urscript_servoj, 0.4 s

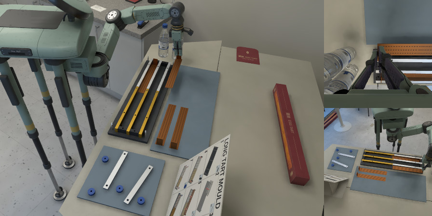R joints -82 113 70 95 65 99 -6, 665 217 126, 13 -3 -99, -25 -97 0, 2. Torso joints 606. Base. Camera 509 -1084 933, 5 72 -69, 100 -1 5
servoj([-1.4355, 1.9804, 1.2177, 1.6619, 1.1276, 1.7205, -0.1082])
rq_move(251)
set_torso([0.606])
set_base([0.000, 0.000, 0.0000])

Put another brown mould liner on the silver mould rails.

servoj([-1.7033, 1.8891, 1.0725, 1.9213, 1.0897, 1.6770, -0.1196])
rq_move(255)
set_base([0.000, 0.000, 0.0001])
